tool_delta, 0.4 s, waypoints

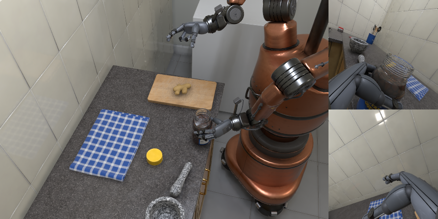R 23 703 927, -54 24 -81, -82 5 57, 81, tips 13 -11 103, 20 89 104, 5 90 105, -9 34 55. L 99 1009 789, -85 24 46, 47 -1 88, 77, tips 13 6 104, 17 -88 105, 3 -80 105, -11 -79 102. Camera 1106, -4 75 65, 100 5 0

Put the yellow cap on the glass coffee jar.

R491499514504496497500t500500500i500500500m500500500r500500500 L509501497499500500484t501468501i499519504m500510500r500500500
